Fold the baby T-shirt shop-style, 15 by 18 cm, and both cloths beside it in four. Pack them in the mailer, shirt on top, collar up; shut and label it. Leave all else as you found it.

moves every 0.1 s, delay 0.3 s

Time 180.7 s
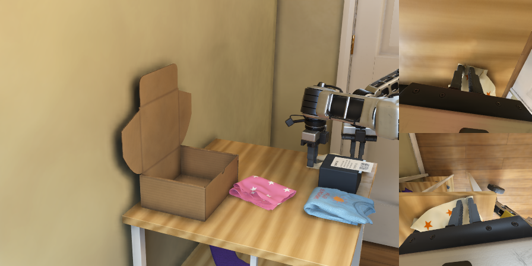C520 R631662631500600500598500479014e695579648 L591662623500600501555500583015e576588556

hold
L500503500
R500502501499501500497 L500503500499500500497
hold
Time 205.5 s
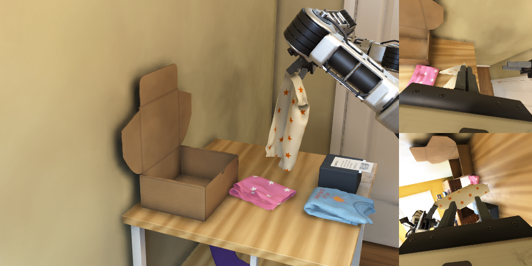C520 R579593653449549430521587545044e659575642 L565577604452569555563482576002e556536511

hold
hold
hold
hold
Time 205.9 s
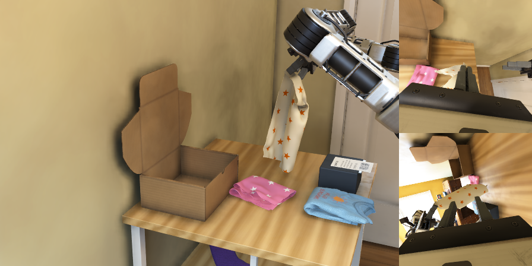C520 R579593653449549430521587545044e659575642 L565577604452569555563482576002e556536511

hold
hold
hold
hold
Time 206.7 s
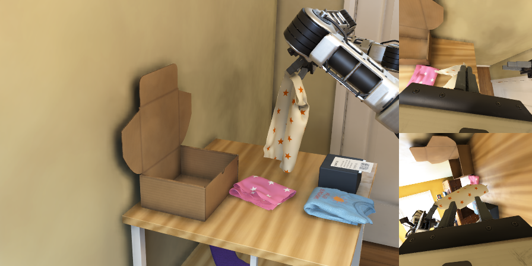C520 R579593653449549430521587545044e659575642 L565577604452569555563482576002e556536511

hold
hold
hold
hold
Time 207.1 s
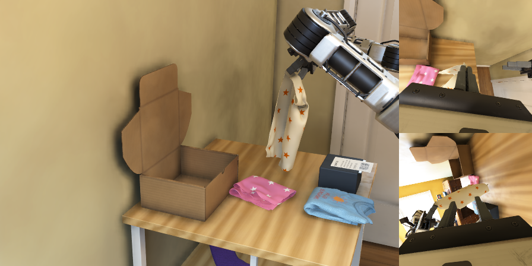C520 R579593653449549430521587545044e659575642 L565577604452569555563482576002e556536511

hold
hold
hold
hold
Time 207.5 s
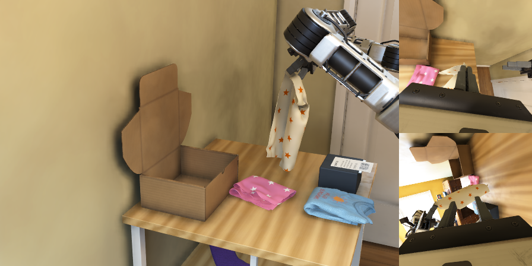C520 R579593653449549430521587545044e659575642 L565577604452569555563482576002e556536511

hold
hold
hold
hold
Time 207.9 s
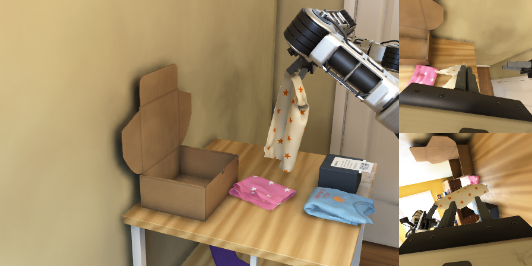C520 R579593653449549430521587545044e659575642 L565577604452569555563482576002e556536511

hold
hold
hold
hold
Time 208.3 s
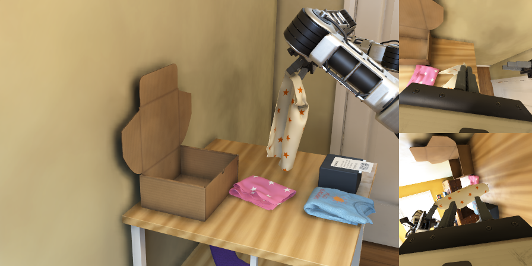C520 R579593653449549430521587545044e659575642 L565577604452569555563482576002e556536511

hold
hold
hold
hold
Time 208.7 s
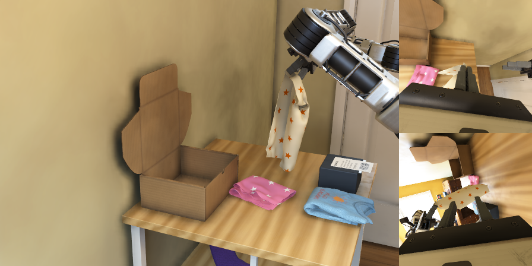C520 R579593653449549430521587545044e659575642 L565577604452569555563482576002e556536511

hold
hold
hold
hold
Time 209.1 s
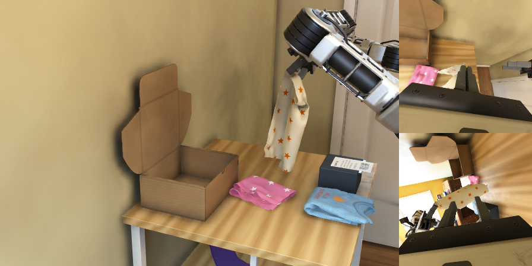C520 R579593653449549430521587545044e659575642 L565577604452569555563482576002e556536511

hold
hold
hold
hold
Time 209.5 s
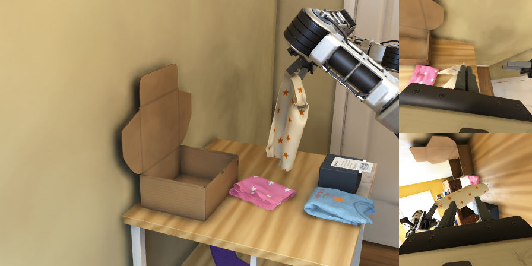C520 R579593653449549430521587545044e659575642 L565577604452569555563482576002e556536511

hold
hold
hold
hold
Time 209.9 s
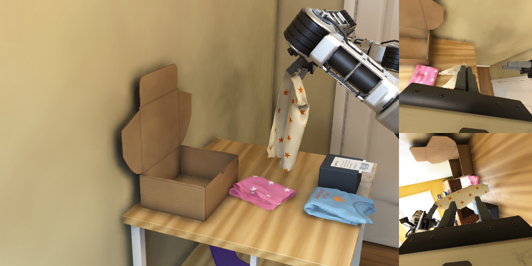C520 R579593653449549430521587545044e659575642 L565577604452569555563482576002e556536511

hold
hold
hold
hold
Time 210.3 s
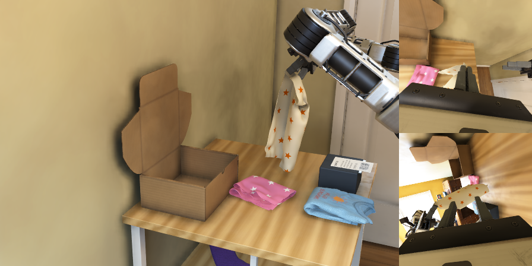C520 R579593653449549430521587545044e659575642 L565577604452569555563482576002e556536511

hold
R503501503503499499500 L503499504500503501500
R507503508507499497500 L506497509500506501500
R511507512511499494500 L510496514500509500500
R514511514513499493497 L513496518499512500500e502501507
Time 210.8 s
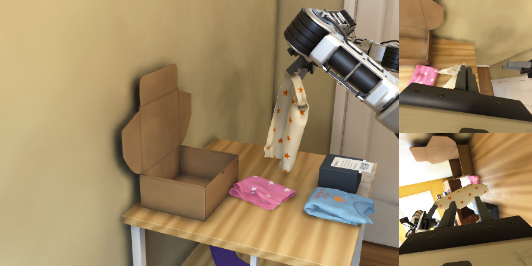C520 R579593653449549430521587545044e659575642 L565577604452569555563482576002e556536511

R515513516514499492500 L514497519499514501500e502501508
R515514517515499492500 L514497520500514501500e501503509
R514515517515499492500 L513498520500514501500
R514516517514499493500 L514499520499514501500
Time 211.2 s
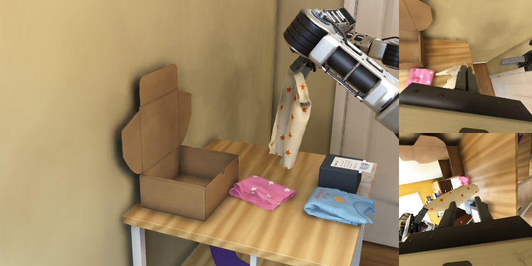C520 R584596658454563437526577558042e660572642 L569575609459569560572484567002e557536513

R514518518514499492500 L515500520499514501500
R513520518514499492497 L515500522499514501500
R512522518514499492500 L516501524499514501500
R512525519514500492500 L517501526499513501500
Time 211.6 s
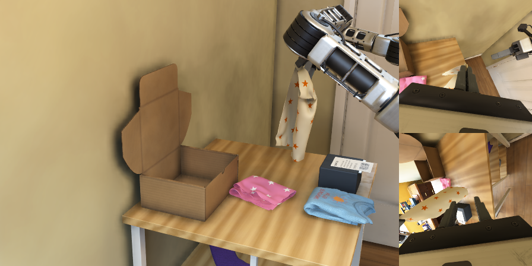C520 R590603665463580452533559573041e663570643 L575575618472569567585486551002e557538518

R512528520514500491500 L517502527499513501500e509507521
R512529519514499491500 L517503525499514501500e509507520
R509524515511499493500 L515503521499514501500
R506518511508500496500 L512505516499513501500
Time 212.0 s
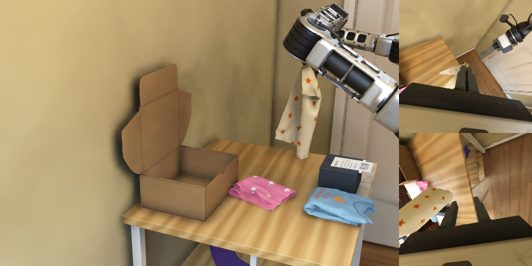C520 R596612674474592471539538584038e665570644 L582575629485570570594488532002e559542526

R503510506505500498500 L507510509499511501500
L503513503498509501500
L500509500
hold
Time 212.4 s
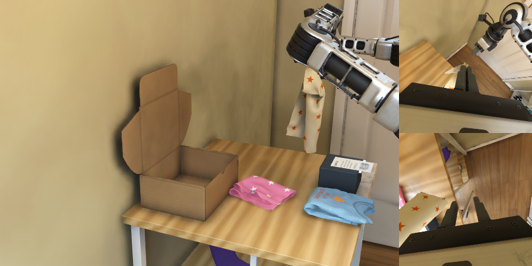C520 R600623681484598487541519589038e666572644 L588577638498571570599490513002e562546534

L500500500500500500500
hold
hold
hold
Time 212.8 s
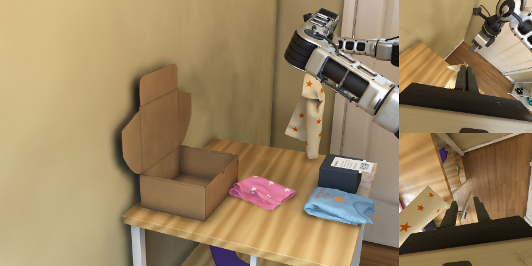C520 R600624681485598488541517590038e666572645 L589580639503573569600491505002e561549535

hold
hold
hold
hold
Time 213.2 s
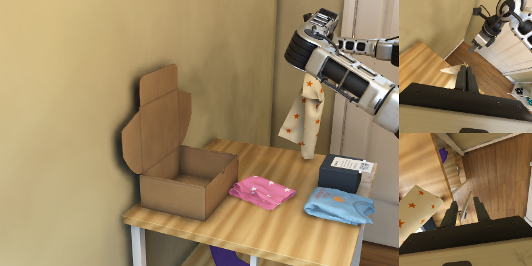C520 R600624681485598488541517590038e666572645 L589580639503573569600491505002e561549535

hold
hold
hold
hold
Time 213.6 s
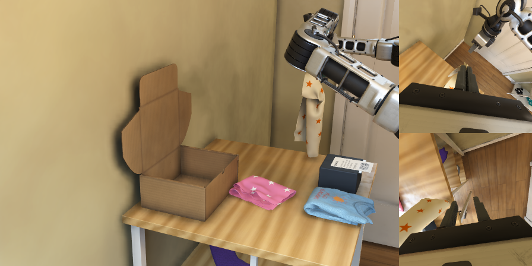C520 R600624681485598488541517590038e666572645 L589580639503573569600491505002e561549535

hold
hold
hold
hold
